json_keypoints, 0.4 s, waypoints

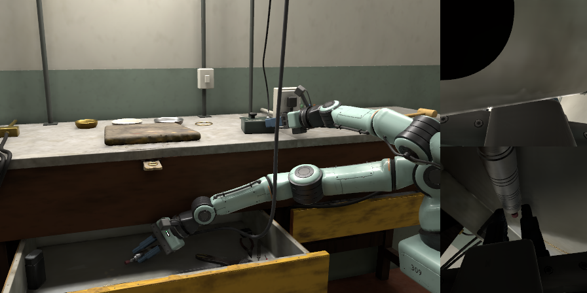R 643 -472 28, 80 -17 -57, -39 57 -72, 21. L 174 -600 369, 42 -88 -22, 90 43 0, 45. Camera 747 617 599, -29 -93 -23, -95 30 0
{"right": {"points": [547.5, -451.3, 97.2, 651.4, -483.9, 42.8, 635.5, -460.6, 13.7]}, "left": {"points": [123.9, -493.9, 396.3, 203.0, -585.9, 369.5, 144.6, -613.4, 369.4]}}

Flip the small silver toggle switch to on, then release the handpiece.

{"right": {"points": [547.0, -451.4, 93.8, 650.3, -483.5, 38.2, 634.7, -460.8, 10.0]}, "left": {"points": [129.6, -501.6, 395.2, 206.3, -595.1, 368.4, 150.3, -620.7, 368.4]}}
